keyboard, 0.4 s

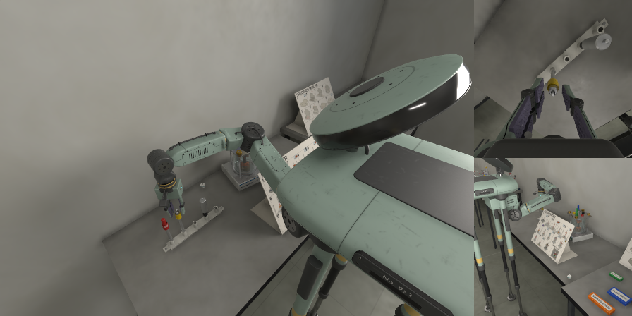R -270 688 561, 0 100 0, 100 0 0, 33. Base. Camera 862, -3 61 79, 100 4 0

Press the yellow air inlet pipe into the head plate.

> f1 x33
